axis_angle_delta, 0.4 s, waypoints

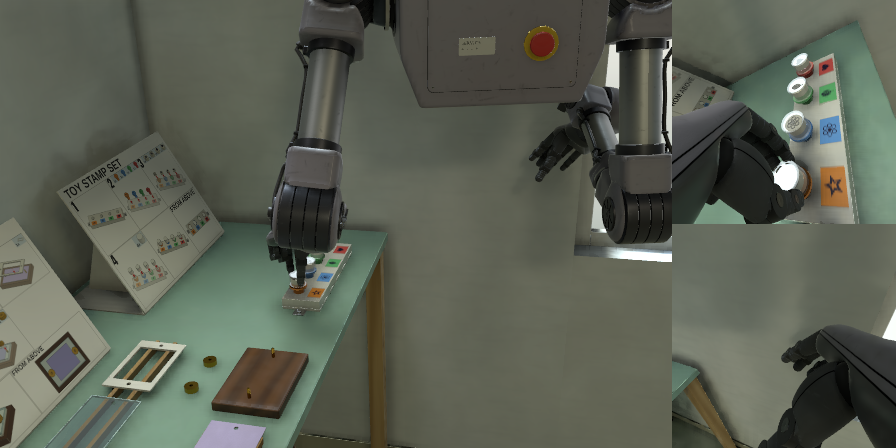R 361 -178 232, 10 57 -82, 98 -19 -1, 96, tips 15 -12 123, 26 105 124, 5 106 125, -16 106 122, -40 102 103. L 238 333 63, 0 0 -100, -97 -26 1, 26, tips 15 -25 124, 22 -66 125, 5 -66 125, -12 -43 56, -28 -40 51. Base. Camera -1129 215 759, 92 2 -39, 1 -100 -4

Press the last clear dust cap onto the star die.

right position: 0.0 0.0 0.0
left position: 0.0 0.0 -1.0; gripper: 1.1; thumb: 0.4 -3.4 -1.4; index: -0.2 1.9 -0.7; middle: 0.0 1.8 -0.8; ring: 0.0 0.0 0.0; little: 0.0 0.0 0.0
base: 0.0 0.0 0.0
